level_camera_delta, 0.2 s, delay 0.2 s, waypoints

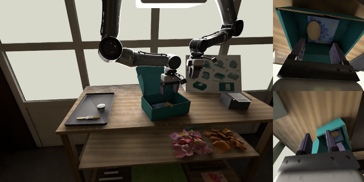R 350 275 804, 0 100 0, -2 0 -100, 40. L 185 343 716, 0 100 0, -97 0 -26, 71. Base. Camera 480, -1 43 90, 100 2 0

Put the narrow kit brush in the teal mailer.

R499501500500499500500 L384490462500541500500 B500500500
